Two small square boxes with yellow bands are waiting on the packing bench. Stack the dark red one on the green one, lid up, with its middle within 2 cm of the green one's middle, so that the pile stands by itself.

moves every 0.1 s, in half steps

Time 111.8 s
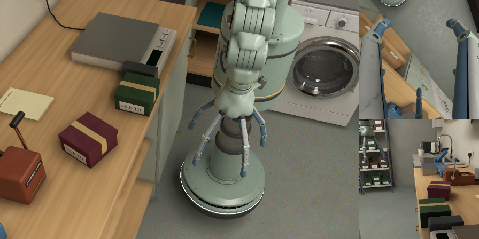C546 R542696414500600500475500403182t500400692i595469692m559581692r441581692l405469692e551614465

hold
R488502504
R469506512498504501500
R441512525497506502500
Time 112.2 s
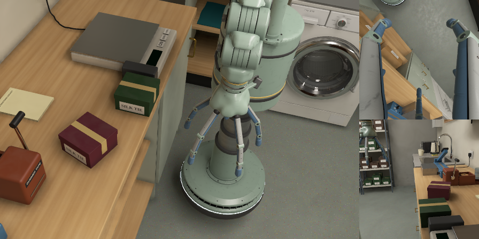C546 R538697415499600499474499403182t500400692i595469692m559581692r441581692l405469692e550613466

R416518537497508502500
R401518541495510503500
R396518544498510504500
R399520545498510504500
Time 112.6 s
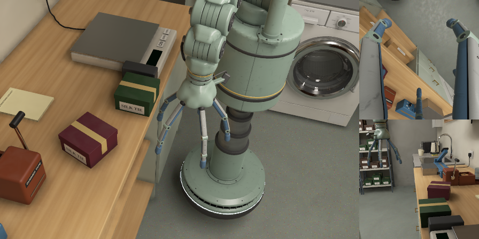C546 R520700423498600497468497405182t500400692i595469692m559581692r441581692l405469692e540610472

R396522544496510505500
R395520543493510505500
R398520546495510503500
R396520544496510505500
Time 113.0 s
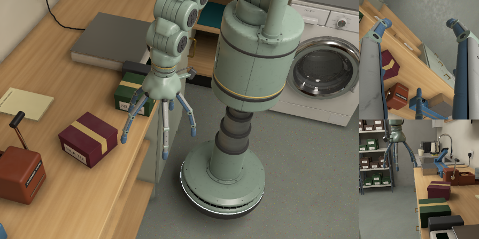C546 R495705433495600494461493408182t500400692i595469692m559581692r441581692l405469692e527610479

R395520543496510505500
R398520543496510505500
R398522543496510505500
R399522545496512505500
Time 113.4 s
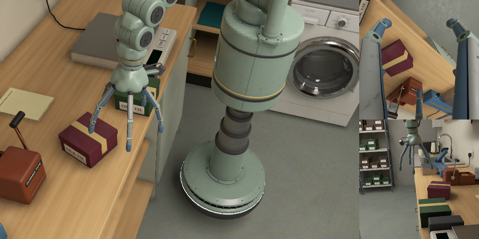C546 R473710442492599492455489412182t500400692i595469692m559581692r441581692l405469692e514615485

R396520544496512505500
R401520541496510505500
R411522537495508503500
R422526531496508505500
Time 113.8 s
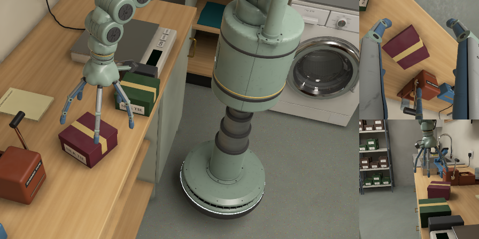C546 R453714451489599490448486416182t500400692i595469692m559581692r441581692l405469692e501624492

R435540529498508504500e468550513
R454554518496508505500e478542503
R474570511498508504500
R487566506498506504500
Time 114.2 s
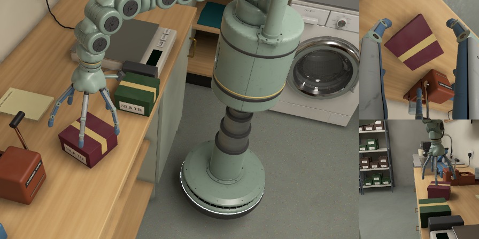C546 R444726454486598489444483419182t500400692i595469692m559581692r441581692l405469692e495635493

R497558502
R500538500
R499516498498500501500
hold
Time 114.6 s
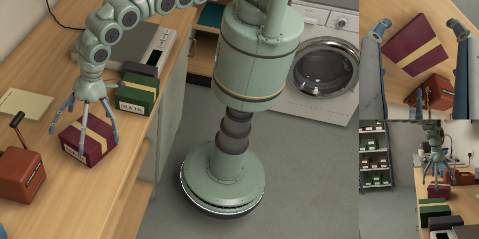C546 R444733454486598489444483419182t500400692i595469692m559581692r441581692l405469692e495640493

hold
hold
R500516500t500503500i497501500m498497500r502497500l503501500
R501532502t500506502i492503503m495493503r505493503l508503503
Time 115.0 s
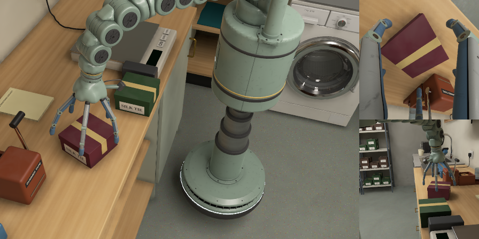C546 R444735454486598489444482419182t500402692i593470692m557579692r443579692l407470692e495640493

R500546503t500521505i470510507m481474507r519474507l530510507
R498550501t500501501i497501501m498498501r502498501l503501501
R500550500t500512502i482506503m489485503r511485503l518506503
R500540500t500489496i516495494m510514494r489515494l484495494
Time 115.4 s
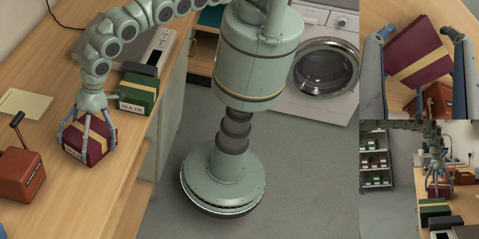C546 R444745454486598489444483419151t500414695i575476697m547564697r453564696l425476697e494647493

R500520500r492511496
Ri516495495l484495495
R500500500r497504498
hold
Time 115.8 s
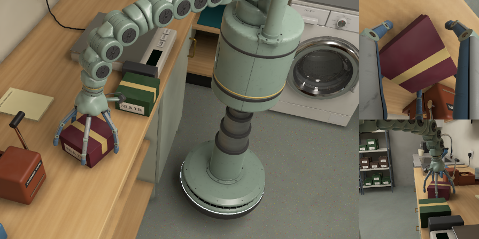C546 R444746455485598489444482419180t500403691i591470691m556577691r443578692l409470691e494649493

hold
Rt500504500i499500500m499498500r501499500l501500500
Rt500511500i493502500m495494500r504495500l507502500
Rt500512500i488504500m492490500r507490500l512504500
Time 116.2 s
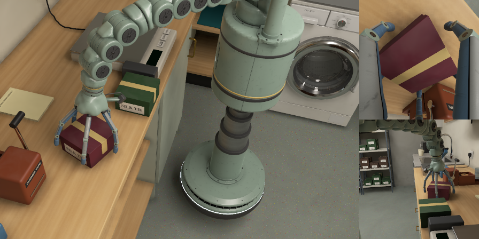C546 R444746455485598489444482419168t500411692i586472692m553573691r446574692l414472692e494649493

Rt500509500i489504500m493490500r507490500l511504500
Rt500506500i489504500m493490500r507491500l511504500
Rt500504500i489504500m492490500r507490500l511504500
Rt500504500i488504500m492490500r507490500l512504500
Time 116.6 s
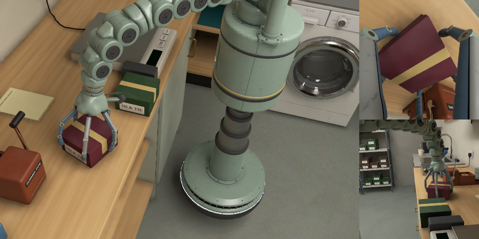C546 R444746455485598489444482419143t500419691i571477691m544561691r455562691l429477691e494649493

Rt500501500i489504500m500499500r507490500l511504500
Rt500500501i498501500m498497500r501498500l502501500
Rt500506501i490503501m493490501r506492501l510503501
Rt500513502i482506501m487482501r510486501l518506501
Rt500517502i477507501m486480501r513482501l523507501
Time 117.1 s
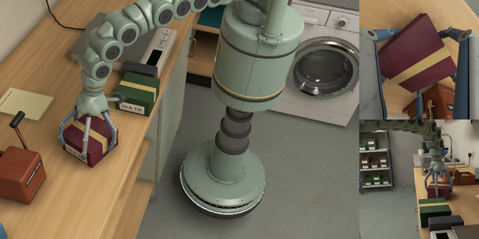C546 R444746455486598489444482419139t500418692i569478691m542558691r457559691l431477691e494649493

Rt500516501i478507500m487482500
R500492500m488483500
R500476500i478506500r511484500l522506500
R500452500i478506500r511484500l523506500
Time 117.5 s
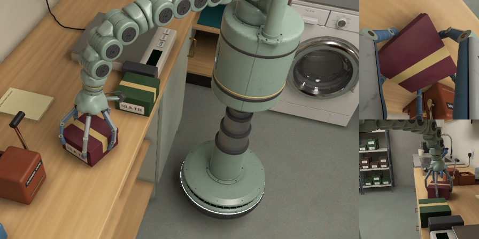C546 R444744455486598489444482419136t500419692i568478692m542557691r458558692l431478692e494647493

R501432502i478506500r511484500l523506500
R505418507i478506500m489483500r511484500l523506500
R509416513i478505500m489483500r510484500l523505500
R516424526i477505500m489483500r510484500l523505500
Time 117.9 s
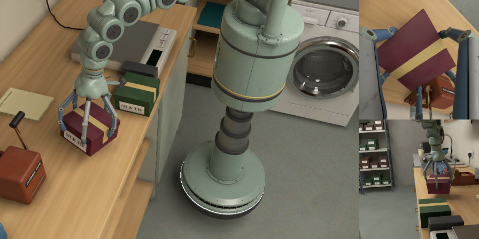C546 R445729456485598488444482419125t500420692i565479692m537551692r463551692l436479692e496634495

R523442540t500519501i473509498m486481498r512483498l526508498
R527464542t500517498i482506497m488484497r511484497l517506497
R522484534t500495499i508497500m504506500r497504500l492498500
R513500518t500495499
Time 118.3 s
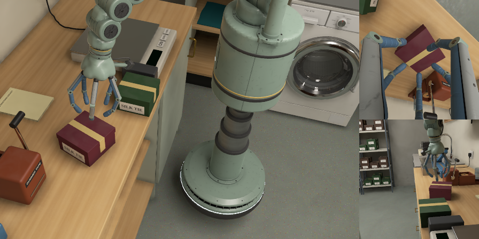C546 R450720464485598488444482419080t500443692i538488690m523532690r475534690l461487690e499620501

Rt500499500
R500500500
R500500500500500500500t500503500i505498500m504505500r497505500l495498500
R498500497t500493500i510497500m506509500r494509500l490497500
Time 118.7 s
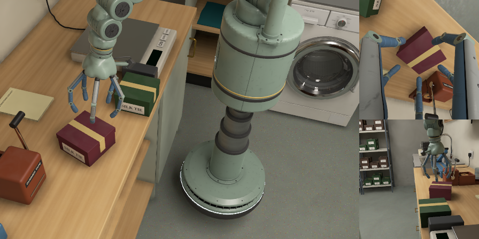C546 R450720465485598488444482419102t500441692i554483691m533546691r467546691l446482691e499619501

R491500491t500487500i514495500m509512500r491512500l486495500
R489502488t500484500i516495500m510514500r490514500l484495500
R489502488t500483500i517495500m510514500r490514500l484495500
R490502490t500483500i517495500m510514500r490514500l483495500
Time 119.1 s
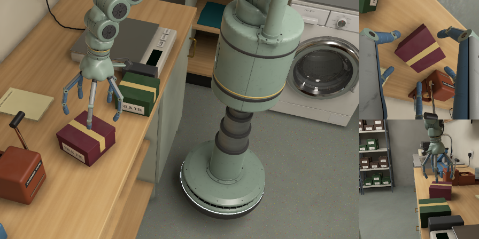C546 R448720463485598488444482419142t500422692i573476691m545562691r455562692l427476691e498622500

R490504490500498500500t500485500i517495500m510514500r490514500l483495500
R489504488t500482500i516495500m510514500r490514500l483495500
R490502490t500489500i511496500
R490504490
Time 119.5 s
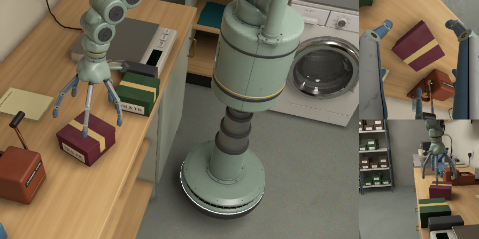C546 R446721460486598488445482419182t500400692i594469691m558580691r442580692l405469691e497625499

R490506490
R489506488500498503500
R490506490
R491508491
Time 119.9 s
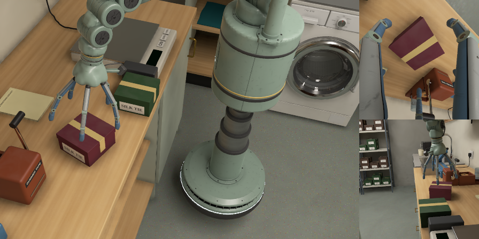C546 R444722458485598488445482418182t500400692i596469691m559581691r441581692l405469691e496629497

R491508491
R494510492
R497512495
R498516497
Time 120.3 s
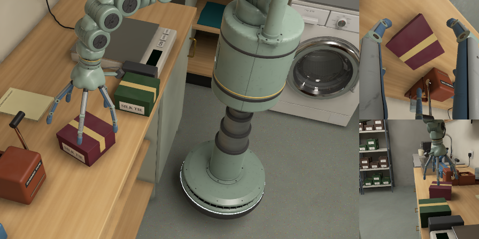C546 R443724456485598488445482418182t500400692i596469691m559581691r441581692l405469692e495632496

R498518497
R499518498500498500500
R497516500
R497524500
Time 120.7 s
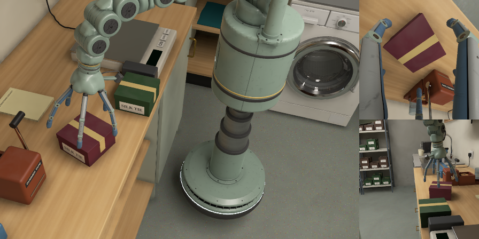C546 R442728456485598488446482418182t500400692i596469691m559581691r441581692l405469692e494636496

R499534498
R499526498
R500510500
hold
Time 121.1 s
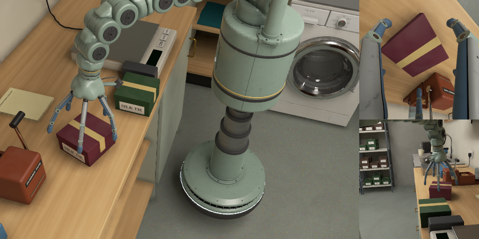C546 R442733456485598488446482418182t500400692i596469691m559581691r441581692l405469692e493639495

hold
hold
R500516500t500502500i499500500m499499500r501499500l501500500
R500534500t500505502i492503503m495493503r505494503l508502503
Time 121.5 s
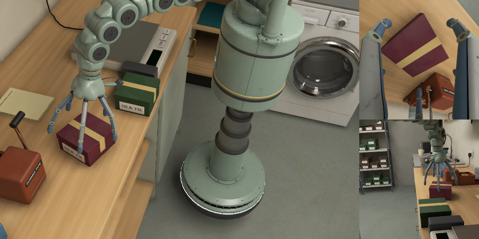C546 R442734456485598488446482418182t500401692i595469692m558580692r442580692l405469692e493640495

R500548500t500502500i498501500m499498500r501499500l502501500
R500550500t500502500i497501501m498497501r502497501l503501501
R500546500t500507501i491503502m494492502r506492502l509503502
R500538500t500499500i501500500m501501500r499501500l499500500
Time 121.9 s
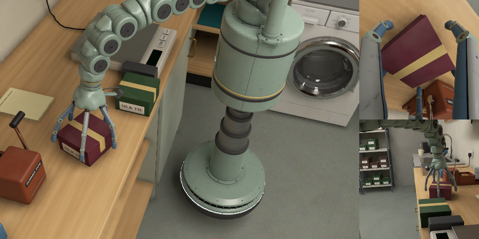C546 R442744456485598488446482418174t500406693i589471693m554575693r445575693l411471693e492647495

R500522500t500504501i493502501m496495501r503495501l507502501
Rt500496498i506498497m504506497r496505497l494498497
hold
Ri506498498l494498498
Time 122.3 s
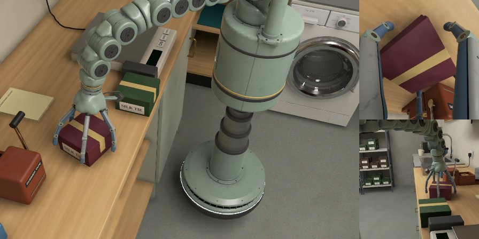C546 R442746456485598488446482418177t500405692i590471692m555576692r444576692l410471692e492649495

hold
Rt500508500i495502500m497495500r503496500l505502500
Rt500514500i489504500m493490500r507491500l511504500
Ri489504500m493490500r507490500l511504500
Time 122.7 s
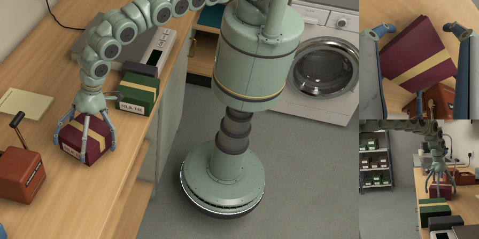C546 R442746456485598488446482418161t500415691i583473692m551570692r449571692l417473692e492649495

Rt500507500i489503500m493491500r507491500l511503500
Rt500503500i489504500m493490500r507491500l511504500
Rt500504500i489504500m493490500r507491500l511504500
Rt500505500i489504500m493490500r507491500l511504500
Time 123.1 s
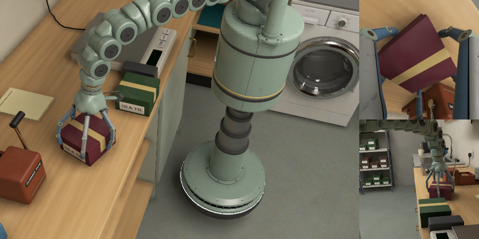C546 R442746456485598488446482418142t500419691i570477692m544560691r456561691l429477691e492649495

Rt500495500i489504500m501501500r499501500l499500500
Rt500502501i496501501m497496501r503496501l504501501
Rt500509502i489503501m492489501r508489501l513504501
Rt500517501i481506500m486481500r514481500l523508500
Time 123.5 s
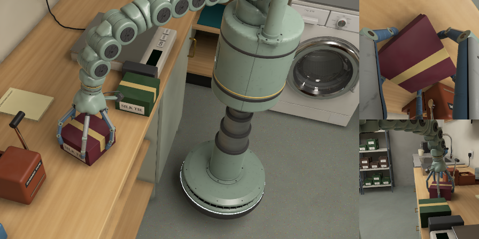C546 R442746456485598488446482418138t500419692i567478692m542558692r457559692l429477692e492649495

Rt500516501i478507500m486480500r514481500l524508500
R500492500t500516501m487482500
R500478500
R500458500m488483500r512484500
R501438502m488483500l524507500
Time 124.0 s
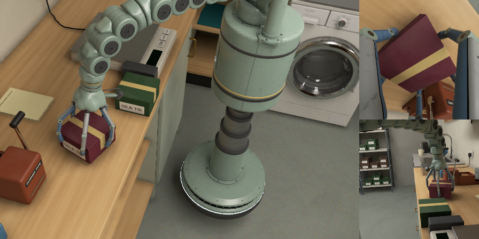C546 R442742456485598488446482418137t500419692i567478692m542557692r458558692l430477692e493646495

R505422507
R509414513
R513420522
R524436537m489483500l524506500
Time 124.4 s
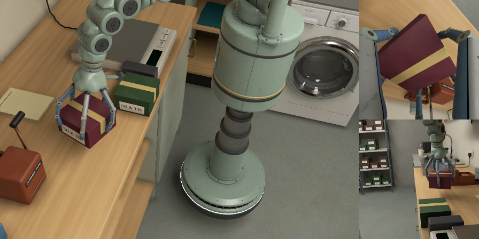C546 R444726458484598488446481418137t500419692i567478692m542557692r458558691l430477692e495630498

R530460542i478506499m489483500l524506500
R527478537i478506499m489482500l524506500
R517494524i478506499m489482500l524506500
Ri478506500m489482500l524506500
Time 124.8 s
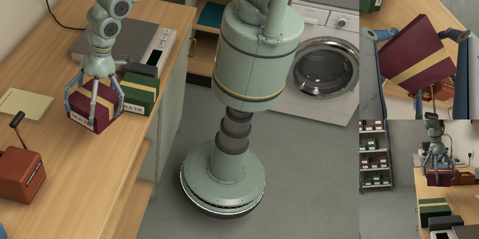C546 R449720466484598488446481418136t500419692i567478692m541557692r458558691l430477691e499619503

Ri478505500m489482500l524505500
R500500500i478505500m490482500l524505500
Ri478505500m490482500l524505500
R502500503i478505500m490482500l524505500
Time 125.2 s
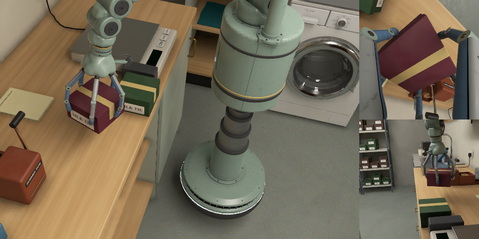C546 R449720466485598488446482418136t500419692i567478692m541557692r458558691l430477691e499619503

R510500515500496500500i478505500m490482500l524505500
R520498532500492500500i478505500m490482500l524505500
R538494557500488500500i478505500m490482500r511483500l525504500
R552492576502484499500i478504500m490482500l525504500
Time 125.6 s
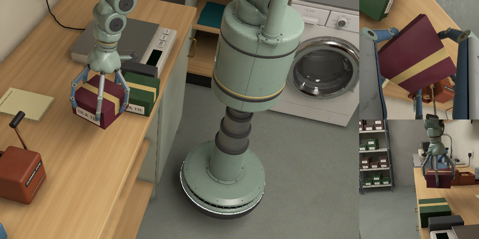C546 R453720473485598487451481415136t500419692i567478692m541557692r458558691l430477691e501614507

R560492588502482499500i477504500m490482500l525504500
R560492592502480499500i477504500m490482500r511483501l525504500
R564496594502480499500i477504500m491482500r511483501l525504500
R566500596502480499500t500516501i477504500m491482500r511483501l525504500e520468587
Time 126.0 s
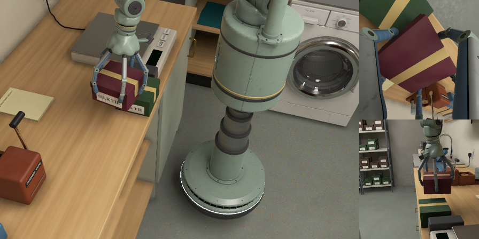C546 R465719489486598485461481410136t500419692i567478692m541557692r458558692l430477692e508603522

R562506591502480499500i477504500m491482500r511484500l525504500e516478584
R556516578500482497500i477504500m491482500r511484500l525504500
R539530558502490496500i477504500m491482500r511484500l525504500
R520536532503496498500i477504500m491482500r510484500l525504500
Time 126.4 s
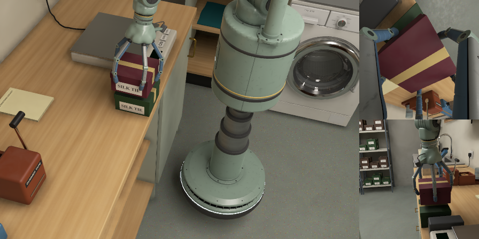C546 R478722508488598483474480405136t500419692i567478692m542557692r458558692l430477691e510601538

R506532513i477504500m491482500r510484500l525504500
R500524503t500517501i477504500m491482500r510484500l525503500
R498512501500500500500i476504500m491482500r510484500l525503500
Ri476504500m491482500r510484500l525503500
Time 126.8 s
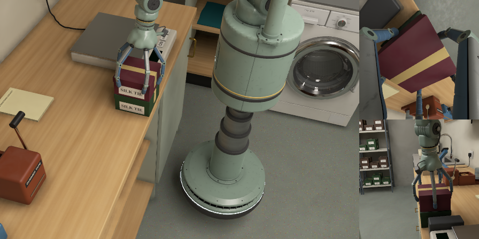C546 R479728509489598484475482405136t500419691i567478692m542557692r458558692l430477691e508604537

Rt500516501i476504500m491482500r510484500l525503500
Ri476504499m492482500r510484500l525503500
Ri476504499m492482500r510484500l525503500
R500500500t500508501i488502500m496491500r505492500l513502500
Rt500501500i500500501m500500501r500500501l500500501
Rt500499500i501500500m501501500r499501500l499500500
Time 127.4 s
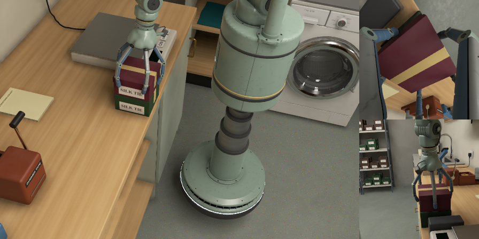C546 R479728509489598484475482405138t500418691i568478692m542558692r457559692l429477691e508604537

Rt500499500i501500500m501501500r499501500l499500500
Rt500498500i501500500m501501500r499501500l499500500
Rt500498500i502499500m501502500r499502500l498499500
Rt500495500i510497500m506509500r495508500l493498500
Rt500492500i515495500m509512500r492511500l488496500
